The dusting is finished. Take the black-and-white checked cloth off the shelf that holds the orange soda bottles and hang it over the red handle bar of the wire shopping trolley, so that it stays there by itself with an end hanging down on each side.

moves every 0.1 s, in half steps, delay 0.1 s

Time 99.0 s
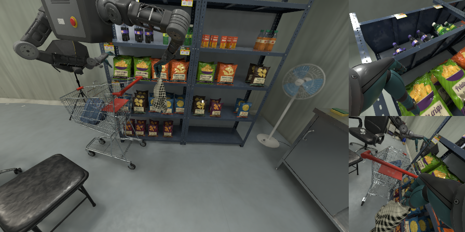C533 R470582531500600500412500547000t514542625i521552626m503547626r488547621e504496443 L358571586536550579479587455096t515512623i521394624m504394625r487393622e278540474

R466390524499486502500
R465390523499486502500
R464390524499486502500e508502525
R465390523500488500500
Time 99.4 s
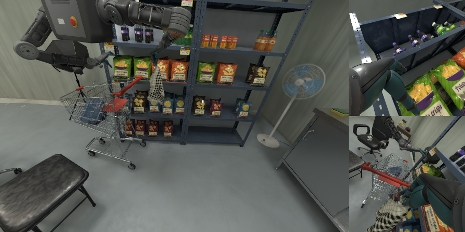C533 R463559536500600500408500539000t514542625i521552626m503548626r488547621e504494444 L358571586536550579479587455096t515512623i521394624m504394625r487393622e278540474

R465390523500488500500
R463392521499486502500
R462392523500486503500
R461392524502486501500
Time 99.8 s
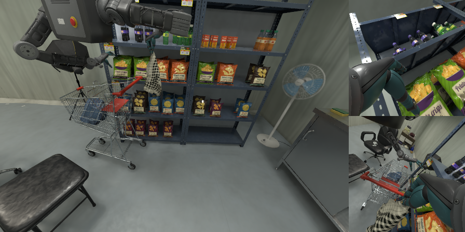C533 R456537540500600500405500530000t514542625i521552626m503548626r488547621e506496452 L358571586536550579479587455096t515512623i521394624m504394625r487393622e278540474

R456394523500486500500
R444402526500484500500e500512605
R430414527500486500500e494502611
R413432525
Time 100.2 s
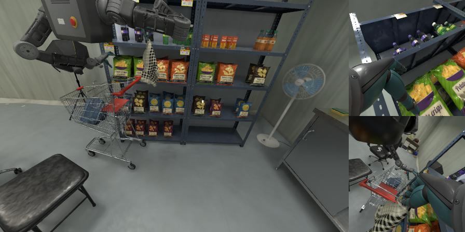C533 R447516545500600500402500521000t514542625i521552626m503548626r488547621e507500469 L358571586536550579479587455096t515512623i521394624m504394625r487393622e278540474

R400450525
R390472521499500502500
R388486520
R392496518
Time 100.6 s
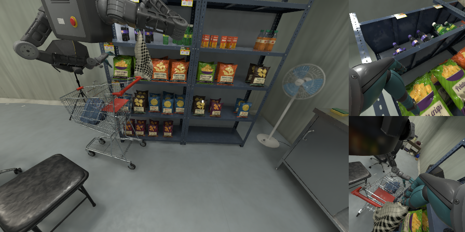C533 R427505550500600500401500517000t514542625i521551626m503548626r488547621e504500491 L358571586536550579479587455096t515512623i521394624m504394625r487393622e278540474

R399498516
R413500512e466490568
R427500511
R447500510
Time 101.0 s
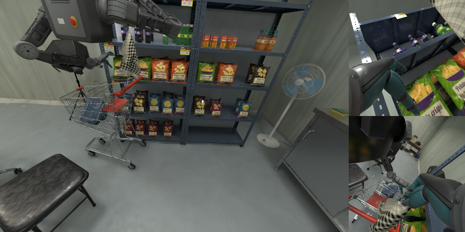C533 R405505554500600500401500517000t514543625i521551626m503548626r488547621e495498511 L358571586536550579479587455096t515512623i521394624m504394625r487393622e278541474

R459500507
R479500503
hold
hold
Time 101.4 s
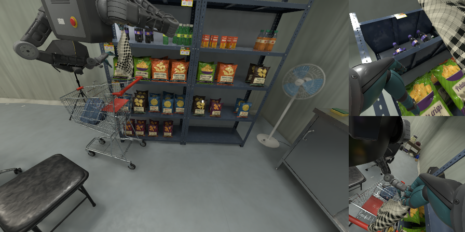C533 R398505555500600500401500517000t514543625i521551626m503548626r488547621e492498515 L358571586536550579479587455096t515512623i521394624m504394625r487393622e278540474

R500500500
hold
hold
hold
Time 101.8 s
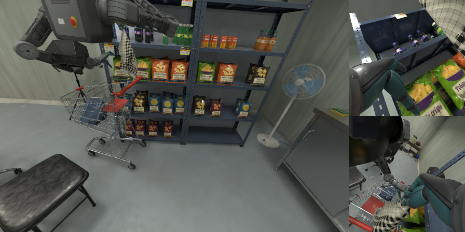C533 R398505555500600500401500517000t514543625i521551626m503548626r488547621e492498515 L358571586536550579479587455096t515512623i521394624m504394625r487393622e278540474

hold
hold
hold
hold
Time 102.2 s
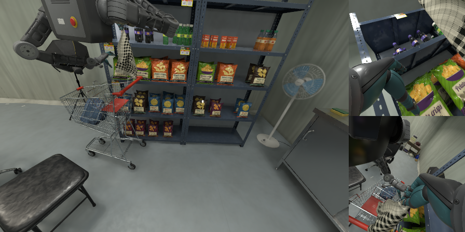C533 R398505555500600500401500517000t514543625i521551626m503548626r488547621e492498515 L358571586536550579479587455096t515512623i521394624m504394625r487393622e278540474

hold
hold
hold
hold
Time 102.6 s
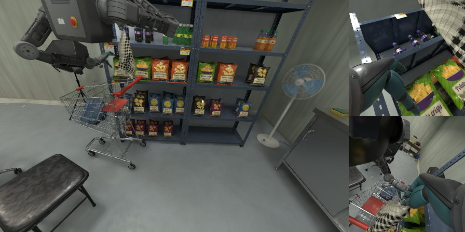C533 R398505555500600500401500517000t514543625i521551626m503548626r488547621e492498515 L358571586536550579479587455096t515512623i521394624m504394625r487393622e278540474

hold
hold
hold
hold
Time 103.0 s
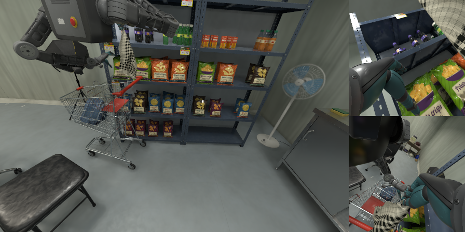C533 R398505555500600500401500517000t514543625i521551626m503548626r488547621e492498515 L358571586536550579479587455096t515512623i521394624m504394625r487393622e278540474

hold
hold
hold
hold
